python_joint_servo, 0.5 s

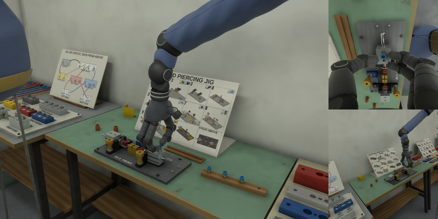R joints 81 64 -118 126 -60 -24 -8, 494 -362 80, 3 3 -100, -90 44 -2, 20, tips 0 -22 159, 15 20 160, -15 20 160. Torso joints 885. Base. Camera -317 -604 521, 91 25 -34, 27 -96 2
arm.servo_j([1.421, 1.115, -2.052, 2.192, -1.045, -0.417, -0.139])
arm.gripper.move(0.020)
arm.move_thumb(0.000, -0.022, 0.159)
arm.move_index(0.015, 0.020, 0.160)
arm.move_middle(-0.015, 0.020, 0.160)
torso.move(0.885)
base.move(0.000, 0.000, 0.000)

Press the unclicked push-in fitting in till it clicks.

arm.servo_j([1.442, 1.110, -2.058, 2.222, -1.103, -0.403, -0.086])
arm.move_thumb(0.000, -0.023, 0.159)
arm.move_index(0.015, 0.021, 0.160)
arm.move_middle(-0.015, 0.021, 0.160)
